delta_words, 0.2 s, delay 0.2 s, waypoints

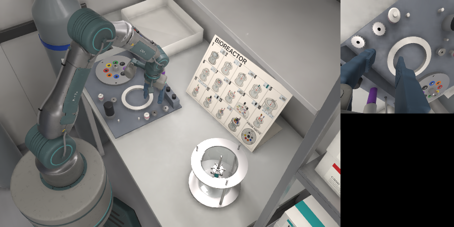R -100 1170 985, -20 98 6, -92 -21 32, 52. Base. Camera 1223, 0 80 60, 100 0 0

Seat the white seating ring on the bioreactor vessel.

R right 2 down 30 tipaway 0 close 31 B500499500
